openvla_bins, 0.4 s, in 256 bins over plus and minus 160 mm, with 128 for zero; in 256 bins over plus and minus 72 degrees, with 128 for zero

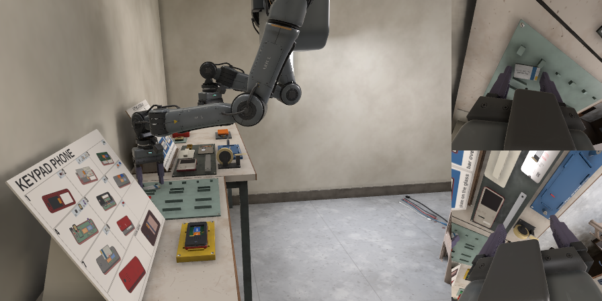R -59 -126 1527, 5 97 24, 68 -21 70, 94. L -255 107 1231, 5 97 24, 90 -14 40, 61. Base. Camera 1213, -5 -97 -24

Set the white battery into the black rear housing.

128 128 128 128 128 128 255 129 134 129 128 128 128 166 128 128 128
